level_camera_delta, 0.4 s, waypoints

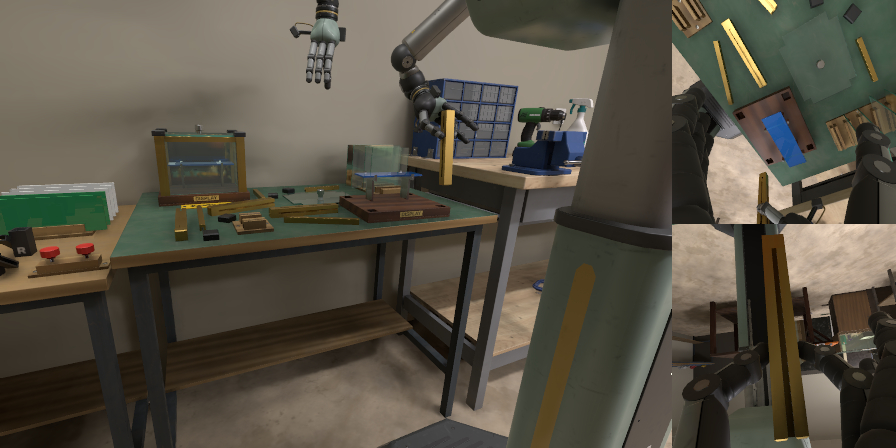R 297 19 929, 30 62 -72, 94 -5 35, 17, tips 0 -19 144, 23 78 145, 0 16 146, -23 78 145. L -39 -111 1001, -4 100 0, 14 1 99, 126, tips 0 76 145, 23 -74 147, 0 -74 147, -23 -74 147. Base. Camera 1027, 1 29 96, 100 -3 0

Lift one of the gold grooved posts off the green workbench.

R501505500500500500485t500519492i500500500m500470485r500500500 L501500500t500500500i500500500m500500500r500501500 B500500500
